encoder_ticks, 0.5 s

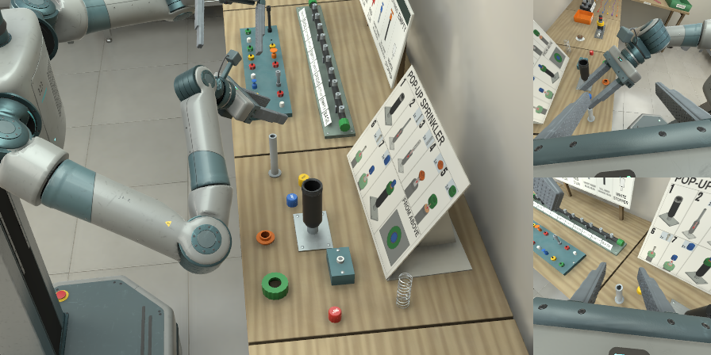R joints 62 23 -57 127 -142 91 55, 621 22 209, 64 42 -64, 47 -87 -10, 62. L joints 67 38 -33 108 -66 88 -5, 537 95 351, -11 -81 -58, -95 -9 31, 128. Torso joints 716. Camera 522 -1356 1258, 4 74 -67, 99 -10 -5
2753,2305,1401,3491,432,3081,2674,62,2809,2479,1673,3278,1294,3049,1989,128,716

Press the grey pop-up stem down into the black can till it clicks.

2726,2337,1347,3479,411,2980,2565,62,2806,2479,1674,3278,1293,3048,1987,128,717
